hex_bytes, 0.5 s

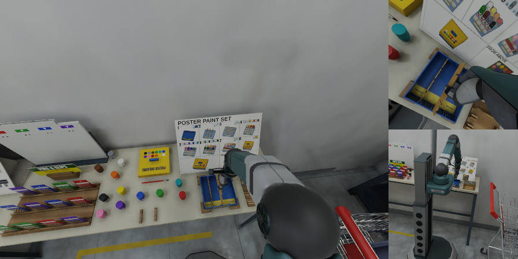R 133 761 248, -3 79 -62, 4 62 79, 0, tips 34 54 116, 20 45 120, 5 40 64. Base. Head 83 52. Camera 825, 0 78 62, 100 0 0

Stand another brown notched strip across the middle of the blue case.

7FC82686883F7FD801FFF800800800800800800800800800800800800800800
